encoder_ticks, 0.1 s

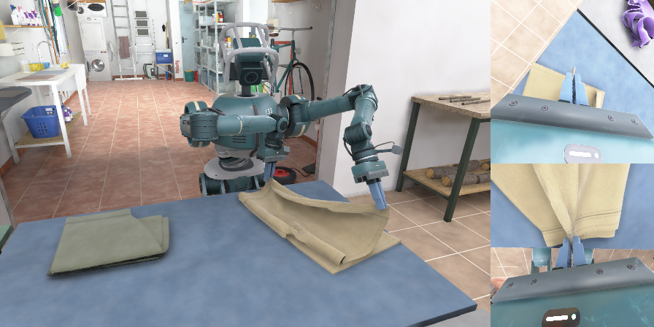R joints 105 7 -93 121 -76 89 -85, 262 7 871, 3 -14 -99, 29 -95 14, 5. L joints 116 26 -120 78 -95 58 -100, 661 170 941, 59 6 -81, 35 -92 19, 3. Torso joints 265. Base. Camera 1258 -445 1383, -87 31 -39, 34 94 1
3240,2129,987,3420,1179,3064,1078,5,3369,2342,685,2938,965,2704,909,3,265,0,0,2048

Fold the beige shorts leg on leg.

3245,2087,970,3391,1189,3087,1097,4,3354,2398,683,2988,929,2641,956,6,265,0,0,2048
